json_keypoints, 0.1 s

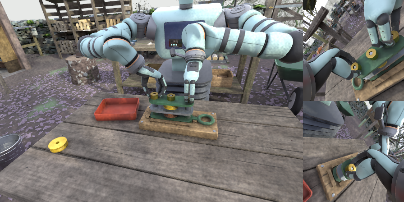R 467 -63 121, 0 1 -100, -43 90 0, 21, tips 14 23 104, 18 56 105, 4 57 105. L 467 57 120, 0 0 -100, -100 -6 0, 20, tips 13 -24 104, 18 -57 105, 3 -57 105. Base. Camera 932 80 377, -82 -27 -50, -28 96 -7
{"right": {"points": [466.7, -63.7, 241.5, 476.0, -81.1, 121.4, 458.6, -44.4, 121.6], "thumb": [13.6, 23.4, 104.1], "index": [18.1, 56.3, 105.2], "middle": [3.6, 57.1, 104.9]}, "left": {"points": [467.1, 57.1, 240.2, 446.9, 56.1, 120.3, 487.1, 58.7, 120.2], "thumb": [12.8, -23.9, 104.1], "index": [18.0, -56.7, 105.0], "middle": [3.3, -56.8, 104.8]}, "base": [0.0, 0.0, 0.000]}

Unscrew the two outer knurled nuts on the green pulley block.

{"right": {"points": [466.7, -62.3, 241.0, 474.1, -73.3, 121.0, 459.8, -51.7, 120.9], "thumb": [13.6, 29.5, 102.5], "index": [17.7, 52.3, 104.2], "middle": [3.6, 55.6, 104.4]}, "left": {"points": [468.8, 57.7, 240.5, 455.8, 55.4, 120.5, 481.2, 60.6, 120.5], "thumb": [13.3, -31.4, 102.1], "index": [17.5, -51.8, 103.5], "middle": [3.3, -54.9, 103.8]}, "base": [0.1, 0.1, 0.000]}
